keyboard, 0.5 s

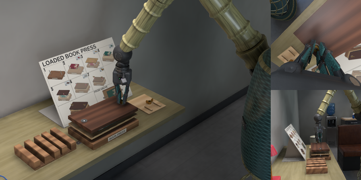R -37 1014 1745, 0 100 0, -99 0 17, 15. Camera 1139, 1 49 87, 100 -3 0

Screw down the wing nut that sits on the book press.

> e14 x15
